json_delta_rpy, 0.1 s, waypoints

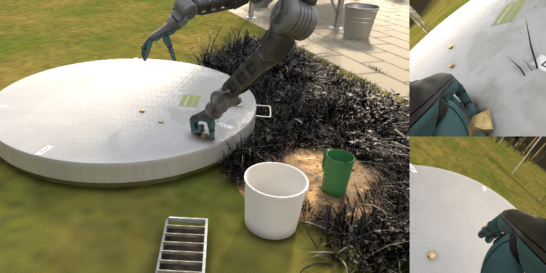R 509 -111 326, 0 0 -100, 100 0 0, 96, tips 15 -12 123, 21 106 124, 4 106 125, -13 107 122. L 335 168 107, 0 0 -100, -73 68 1, 15, tips 18 -26 107, 17 -67 108, 6 -44 63, -10 -42 57. Base. Camera 382 1481 801, -4 -89 -46, -100 3 3

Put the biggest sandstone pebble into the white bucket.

{"right": {"position": {"x": -0.9, "y": -0.2, "z": 0.4}}, "left": {"position": {"x": 0.0, "y": 0.0, "z": 15.0}, "rotation": {"roll": -0.5, "pitch": -0.2, "yaw": 0.3}, "grip": 0.01, "thumb": {"thumb_x": 0.5, "thumb_y": -11.2, "thumb_z": -4.3}, "index": {"index_x": 2.1, "index_y": 12.0, "index_z": -5.0}, "middle": {"middle_x": 0.0, "middle_y": -0.7, "middle_z": -0.7}, "ring": {"ring_x": -0.8, "ring_y": -0.6, "ring_z": -0.3}}, "base": {"forward": -0.3, "left": -0.1, "turn_left": 0.0}}
